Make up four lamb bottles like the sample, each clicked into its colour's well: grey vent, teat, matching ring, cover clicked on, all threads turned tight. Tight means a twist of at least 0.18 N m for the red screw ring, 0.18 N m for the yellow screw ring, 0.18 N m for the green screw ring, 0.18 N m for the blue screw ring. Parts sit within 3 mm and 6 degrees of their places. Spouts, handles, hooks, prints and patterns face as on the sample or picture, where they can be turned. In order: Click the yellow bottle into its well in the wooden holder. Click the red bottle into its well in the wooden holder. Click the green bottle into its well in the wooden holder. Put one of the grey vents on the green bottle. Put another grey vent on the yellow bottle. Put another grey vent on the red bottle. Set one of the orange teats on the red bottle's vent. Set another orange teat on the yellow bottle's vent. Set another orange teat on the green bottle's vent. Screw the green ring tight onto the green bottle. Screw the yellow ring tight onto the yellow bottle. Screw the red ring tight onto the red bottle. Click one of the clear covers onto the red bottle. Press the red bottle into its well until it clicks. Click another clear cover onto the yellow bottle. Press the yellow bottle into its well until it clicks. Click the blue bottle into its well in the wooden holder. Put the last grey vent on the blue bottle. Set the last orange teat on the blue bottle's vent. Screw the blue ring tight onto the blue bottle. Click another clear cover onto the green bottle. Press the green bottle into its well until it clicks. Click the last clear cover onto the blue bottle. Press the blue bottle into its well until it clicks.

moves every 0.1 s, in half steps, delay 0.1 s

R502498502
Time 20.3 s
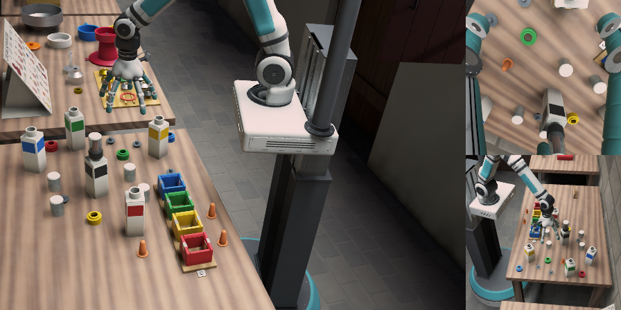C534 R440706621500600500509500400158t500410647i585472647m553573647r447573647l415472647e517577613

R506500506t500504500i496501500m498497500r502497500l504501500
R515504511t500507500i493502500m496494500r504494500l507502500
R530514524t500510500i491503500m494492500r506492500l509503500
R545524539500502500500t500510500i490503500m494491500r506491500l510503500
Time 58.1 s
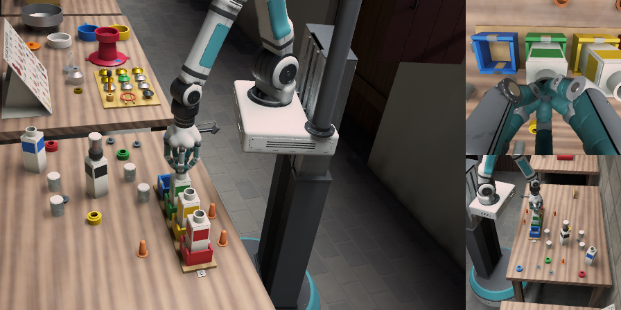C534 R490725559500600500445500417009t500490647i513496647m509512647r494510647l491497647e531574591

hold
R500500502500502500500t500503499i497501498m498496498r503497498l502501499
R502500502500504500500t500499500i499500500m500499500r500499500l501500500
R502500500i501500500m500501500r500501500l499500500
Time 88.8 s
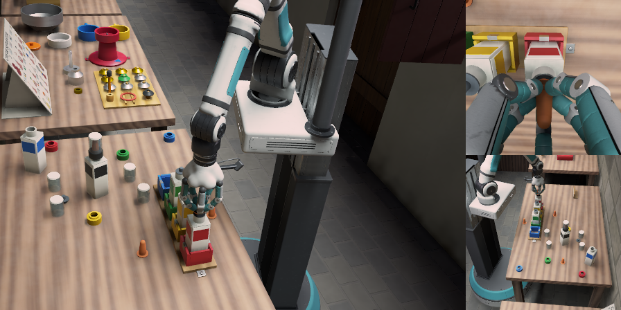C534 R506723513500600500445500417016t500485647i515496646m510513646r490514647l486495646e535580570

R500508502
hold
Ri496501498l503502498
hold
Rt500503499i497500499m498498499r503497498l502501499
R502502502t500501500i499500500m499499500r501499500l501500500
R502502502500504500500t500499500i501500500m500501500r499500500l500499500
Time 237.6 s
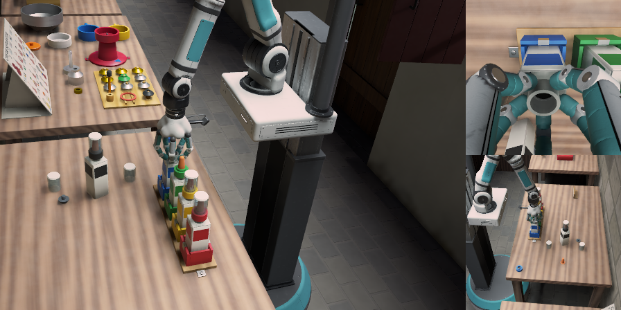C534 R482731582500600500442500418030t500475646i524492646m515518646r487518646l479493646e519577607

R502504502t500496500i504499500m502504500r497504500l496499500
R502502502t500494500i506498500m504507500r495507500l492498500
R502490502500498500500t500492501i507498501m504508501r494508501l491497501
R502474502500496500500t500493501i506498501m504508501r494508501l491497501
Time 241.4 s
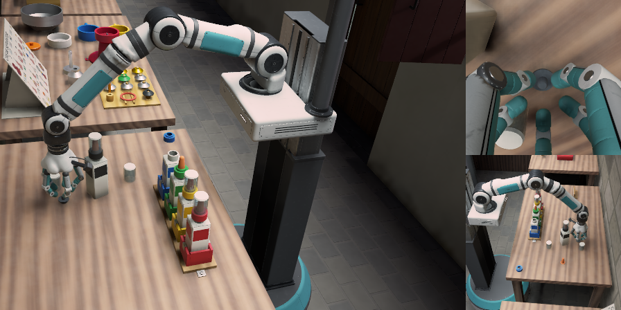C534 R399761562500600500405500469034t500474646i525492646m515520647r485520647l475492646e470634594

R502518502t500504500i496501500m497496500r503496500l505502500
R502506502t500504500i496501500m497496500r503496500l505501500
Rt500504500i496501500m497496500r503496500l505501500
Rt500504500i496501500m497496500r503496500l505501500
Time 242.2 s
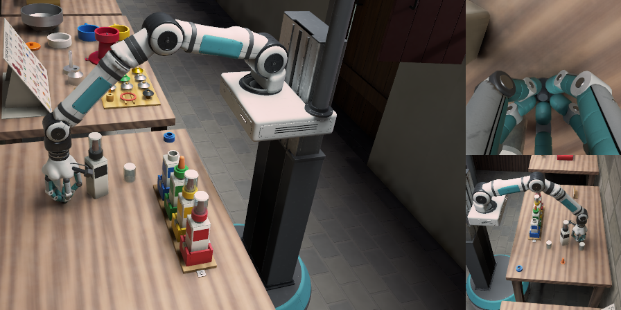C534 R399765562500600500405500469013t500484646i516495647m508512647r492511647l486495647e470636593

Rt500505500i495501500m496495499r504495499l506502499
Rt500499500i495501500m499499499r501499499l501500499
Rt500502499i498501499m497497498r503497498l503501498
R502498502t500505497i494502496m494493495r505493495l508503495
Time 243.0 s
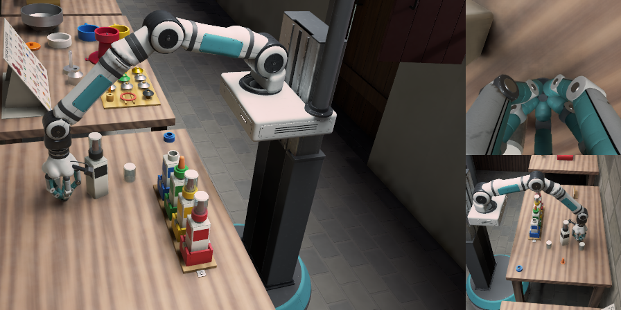C534 R399760561500600500406500467008t500486647i513496647m507509648r493509648l488496647e471632593

R542458471500488500500
R564464453500486500500
R580464441500484500500
R588462439500482500500
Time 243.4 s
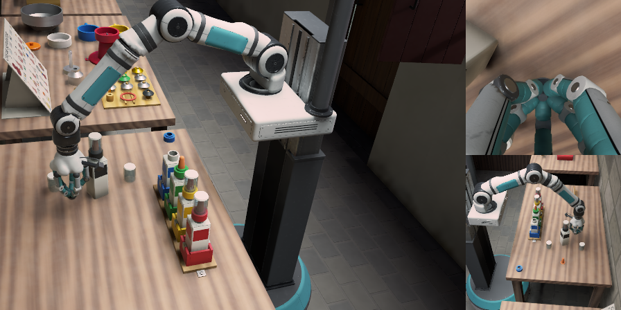C534 R414751550499600500410499456008t500486647i513496647m507509648r493509648l488496647e478620589

R595456448500480500500
R601452468500480498500
R603448494500480498500t500505497m495494495r504494495l507503496
R600446520498480498500i494502497m495493495r504493495
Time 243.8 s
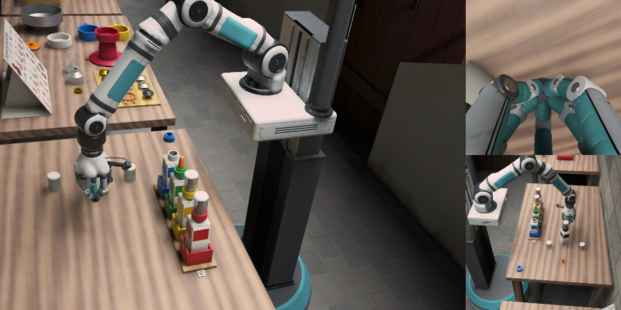C534 R433742544499600500417500444008t500486647i513496647m507509648r494509648l488496647e491605586

R593446545498480498500
R588448563500480498500r504494496
R582450572500482500500
R582450574500482500500
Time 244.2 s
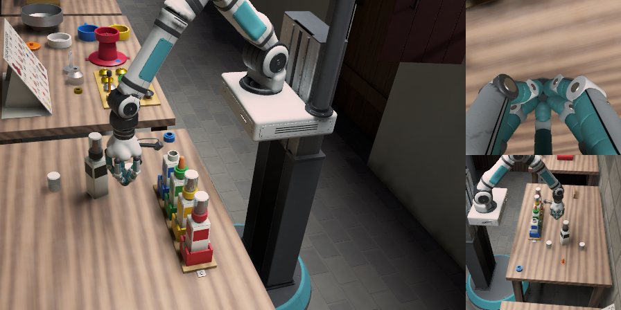C534 R453731556499600499426499432008t500486646i513496646m507509647r493509647l488496647e504588595

R582450576500482498500
R580450575502482498500
R576450573502484498500
R575454569500484498500
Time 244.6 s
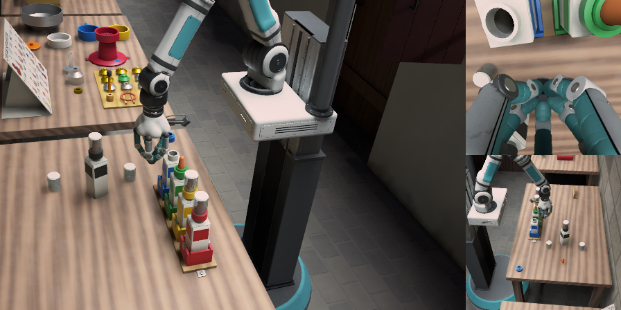C534 R473719573499600500437499422008t500486646i513496646m507509647r493509647l488496647e521576608

R563468558500486498500
R549482545500488498500
R528500527502490498500
R512512514502494500500
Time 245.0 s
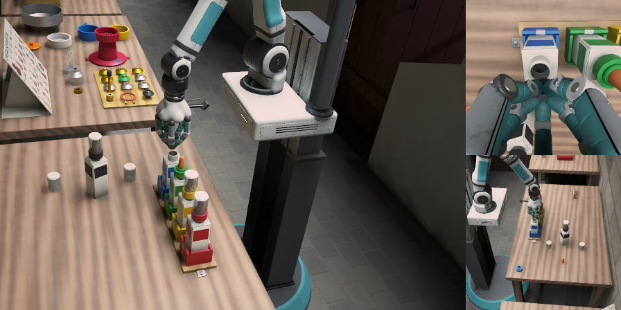C534 R482716581500600500444500417008t500486646i513496646m507509647r493509647l488496647e531572616

R503512505
hold
hold
hold
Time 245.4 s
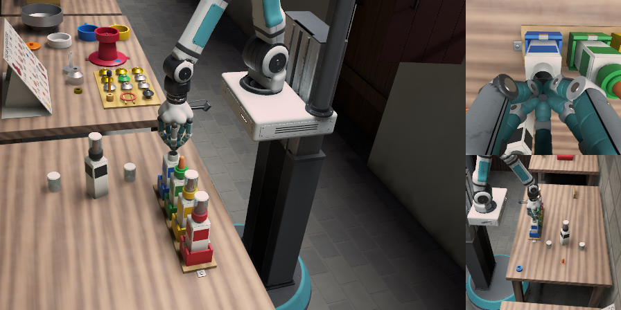C534 R482718582500600500445500417008t500486646i513496646m507509647r493509647l488496647e530572615

R500508502
R498516502
R498522502
R500522502
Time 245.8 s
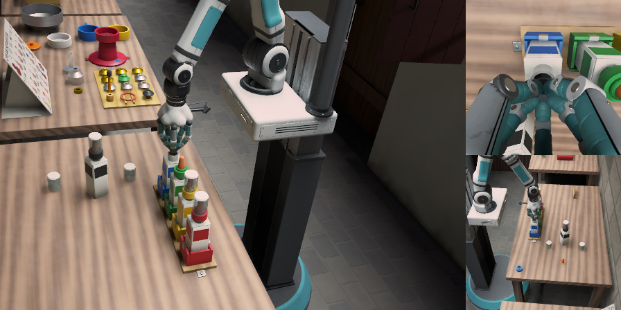C534 R482721581500600500445500417008t500486646i513496646m507509647r493509647l488496647e527573613

R500518502
R499514504
R499508504
R502502502
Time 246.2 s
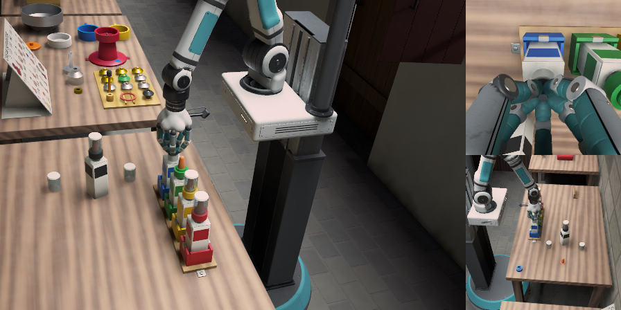C534 R482725581500600500445500417008t500486647i513496646m507509647r494508647l488496647e524574611

hold
Rm496494496r503494497l507502496
Rt500504498i495502497m497495497r502495497l506502497
Rt500501499i498501499m499498499r501498499l502501499
R501500504500502500500t500499500i501500500m500501500r500501500l499500500
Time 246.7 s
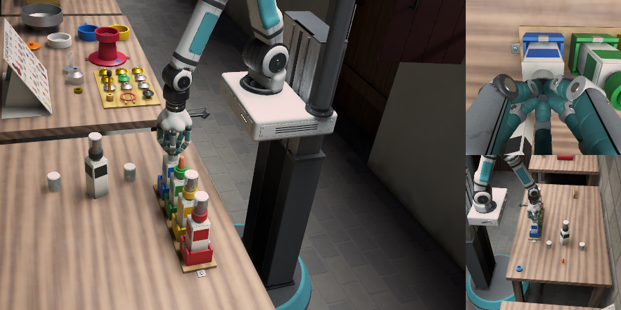C534 R482725581500600500444500417009t500485647i513496647m507509647r493509647l488496647e524574611

R501500504500504500500
Rt500499500i501500500m501501500r499501500l499500500
Rt500499500i501500500m501501500l499500500
R503500505t500497500i503499500m502503500r498503500l497499500
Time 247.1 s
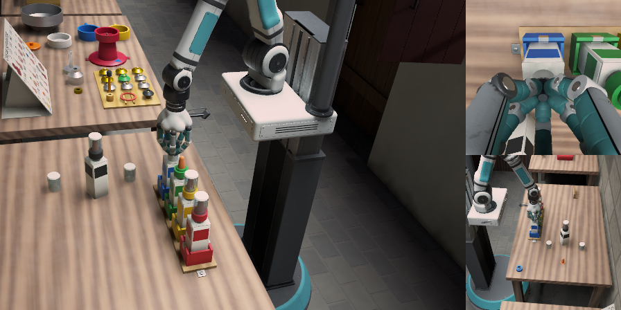C534 R482725582500600500443500418011t500484647i514495647m508510647r493510647l487495647e524574611

Rt500494500i506498500m505508500r494508500l491497500
Rt500491500i509497500m508512499r491512499l487496499
R500488502498498500500t500489500i511496500m509513499r491513499l488496500
R497472504498496500500t500488500i512496500m508511500r493511500l489497500
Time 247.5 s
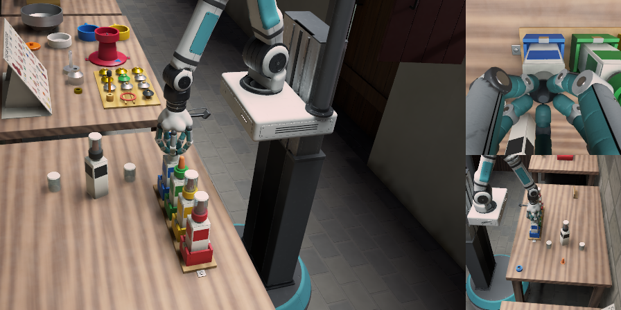C534 R482724582500600500444500417032t500475647i522493646m514519646r486519646l477492646e525574612

R490460508500496500500t500493500i508497500r496506500
R479458514m502503501r498503501l496499500
R455480526
R430508538
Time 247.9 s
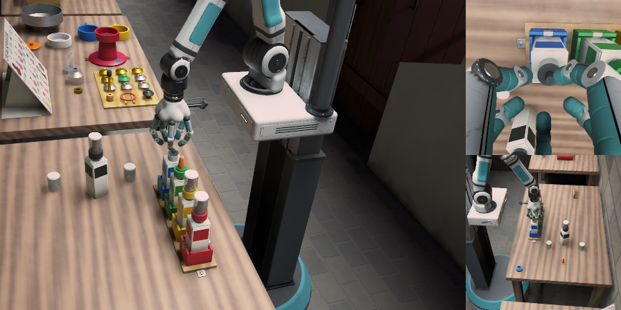C534 R475718586500600500445500416047t500468647i530490647m519526647r482526647l470490647e528572616

R410528549
R399536555
R396540558
R394540558
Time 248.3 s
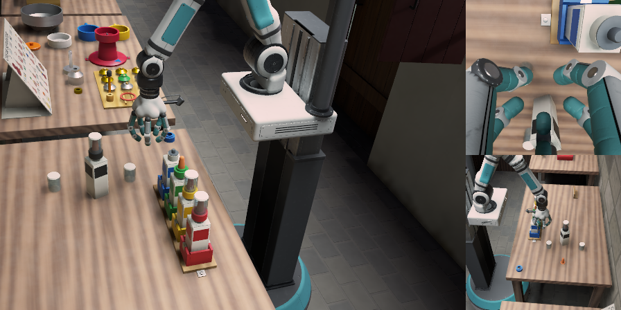C534 R455725596501600500445500416047t500468647i530490647m519526647r482526647l470490647e511579615

R394540558
R396540558
R396540558
R396540558
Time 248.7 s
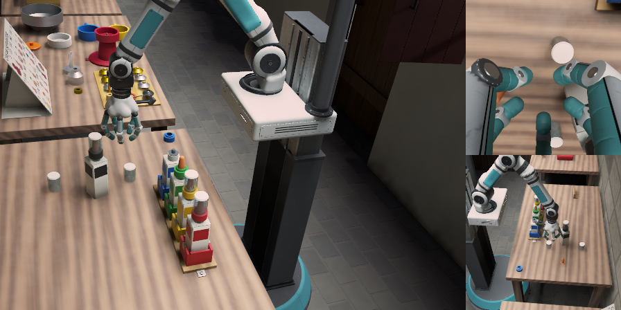C534 R432734608501600500445500416047t500468647i530490647m519526647r482526647l470490647e492590619

R396540556
R401542553
R423554541
R450562528
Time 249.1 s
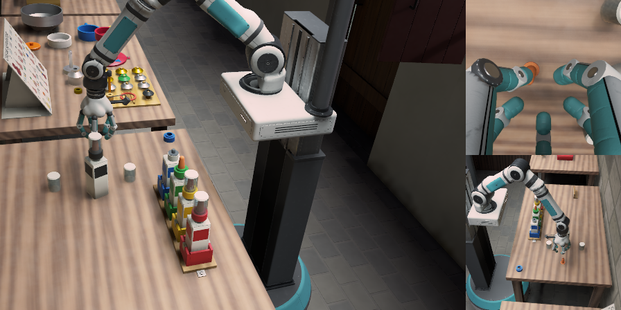C534 R411744619501600500445500416047t500468647i530490647m519526647r482526647l470490647e478604624

R477550514
R493532505
R500514500
hold
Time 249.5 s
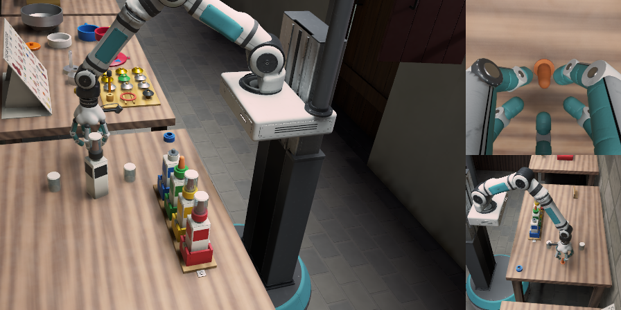C534 R408753621500600500445500416047t500468647i530490647m519526647r482526647l470490647e473611624

hold
R502498500
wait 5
R502508498t500504500i497501500m498497500r502496500l503501500
R502518498t500505500i495502500m497495500r503495500l505501500
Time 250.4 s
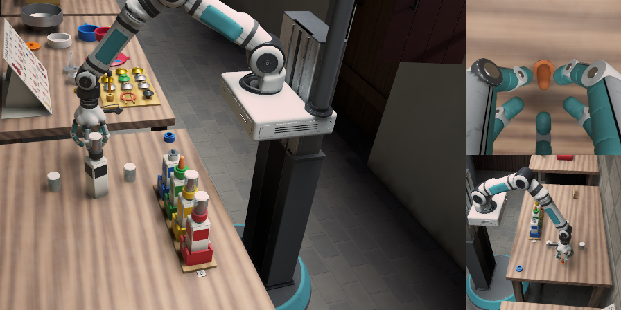C534 R408753621500600500445500416046t500469647i530490647m518525647r482525647l470491647e473612624

R502530500t500505500m497495500r503495500
R502538500t500505500i495502500m496495500r504495500l505502500
R502544500t500505500i495502500m496495500r504495500l505502500
R502542500t500505500i495502500m496495500r504495500l505502500
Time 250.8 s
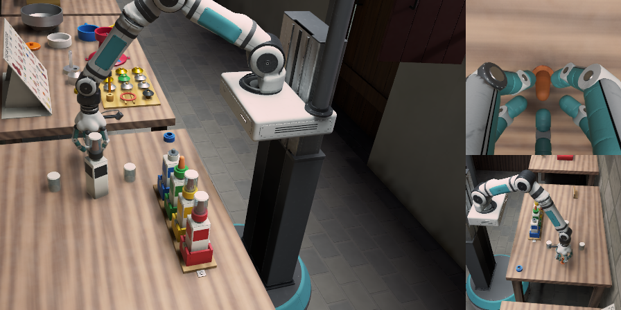C534 R408762621500600500445500416032t500476647i524492647m514520647r486519647l476492647e469617624

R502532500t500505500i495502500m496495500r504495500l505502500
R502520502t500505500i495502500m496495500r504495500l505502500
R502510502t500505500i495502500m496495500r504495500l505502500
Rt500505500i495502500m496495499r504495499l506502500
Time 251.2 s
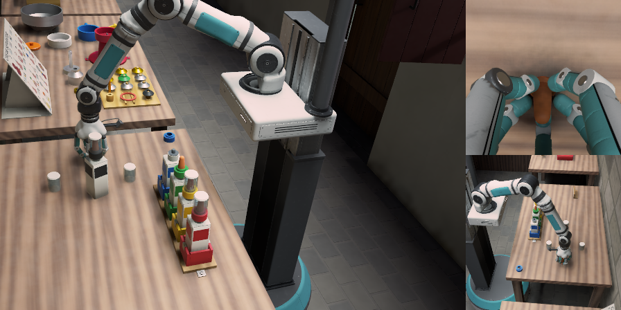C534 R408767621500600500445500416019t500481647i518494647m510514647r490514648l482494647e467621624

Ri495501500m496494499r504494499l506502500
Rt500500499i494502500m499499499r501499499l504501500
Rt500504498i495501497m496495497r504494497l505501497
Rt500505497i495502496m496494496r504494496l506501496
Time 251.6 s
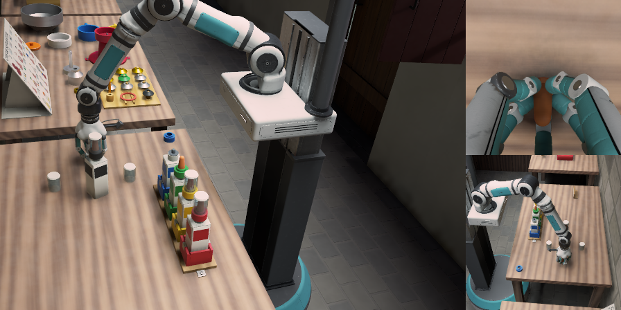C534 R408767621500600500445500416017t500482647i516495648m510513648r491513648l484495648e468621624

R502498500
R502486500
R504470499m496495497r503495497
R514454492l505502497
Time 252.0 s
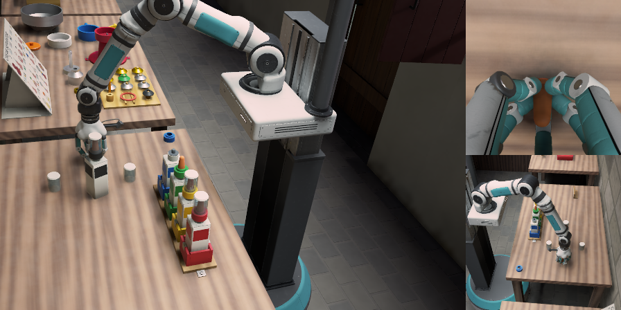C534 R408764621500600500445500416015t500483647i516495646m509512647r492512647l484495647e469619624

R531446485r503496497
R556442472
R579440459
R592438452
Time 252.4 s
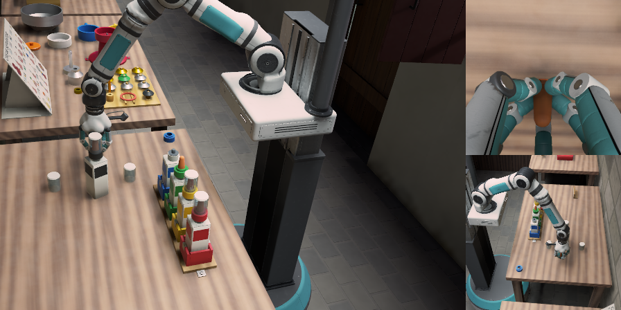C534 R419752615499600500445500416015t500483647i516495646m509512647r492512647l484495647e477605621

R599438449
R599436449
R599436449
R599436449
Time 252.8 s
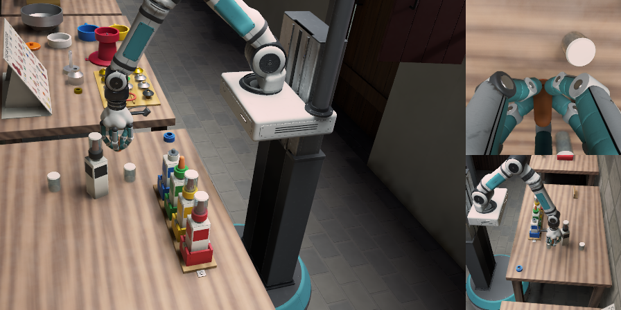C534 R438740605499600500445500416014t500483647i516495646m509512647r492512647l484495647e494589615

R598436451
R598436451
R598436451
R596438450
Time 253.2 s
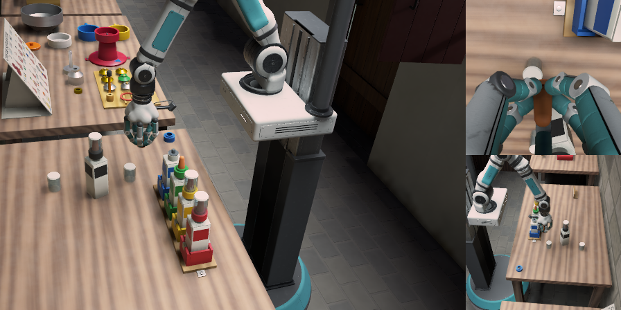C534 R460726593499600500445500416014t500483647i516495646m509512647r492511647l484495647e515577614

R592442452
R579454459
R561470468r502497499l506500498
R536492482
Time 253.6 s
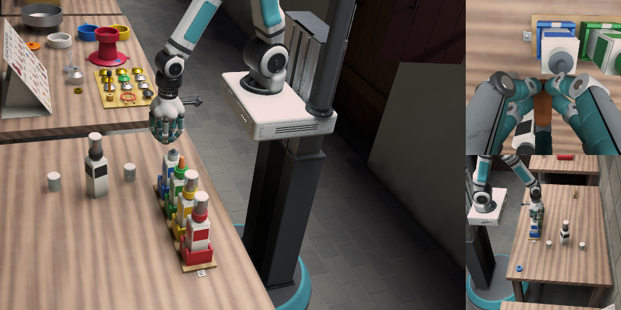C534 R479715584499600500445500416014t500483647i515495646m509512647r492511647l484495647e532571617

R516510493
R506512499
R502504500
hold
